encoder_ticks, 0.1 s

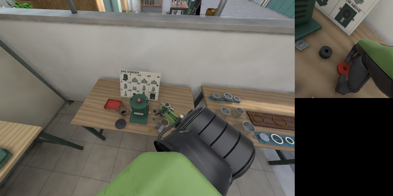R joints 2 25 46 -19 45, 390 -463 -3, 1 0 -100, 77 -64 1, 21, tips 17 22 107, 17 70 108, 6 44 63, -10 43 56. Torso joints 887. Base. Head -40 53. Camera 106 -48 893, 46 -38 -80, -64 -77 0
2069,2336,2566,1832,2565,21,17,22,107,17,70,108,6,44,63,-10,43,56,887,0,0,2048,1592,2654

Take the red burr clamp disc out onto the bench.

2050,2342,2613,1800,2580,27,16,18,107,16,76,108,6,43,68,-10,41,60,887,0,0,2048,1594,2654
